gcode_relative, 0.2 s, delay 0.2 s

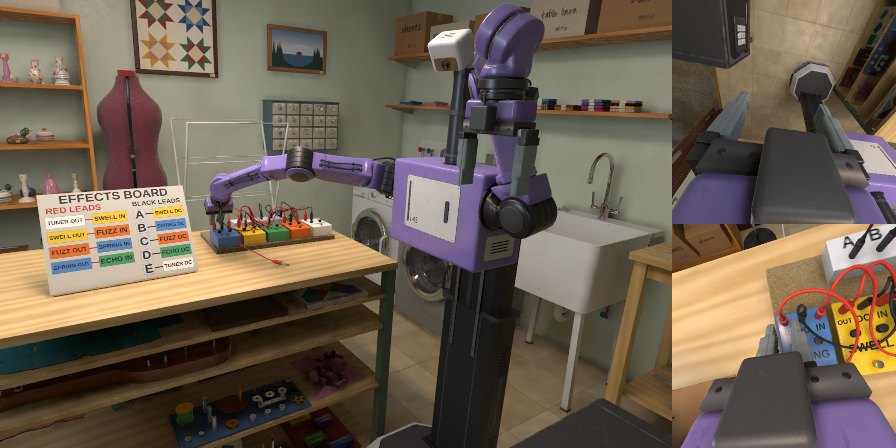R 483 -784 968, -4 -66 -75, -100 7 0, 22. L 383 393 1304, 0 0 -100, 0 -100 0, 94. Base. Camera 947 855 1413, -50 -82 -26, -86 51 3

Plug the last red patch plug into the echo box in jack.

T1 G91 G1 X-8.8 Y29.3 Z15.2 A10.4 B-0.3 C3.8 S23.7
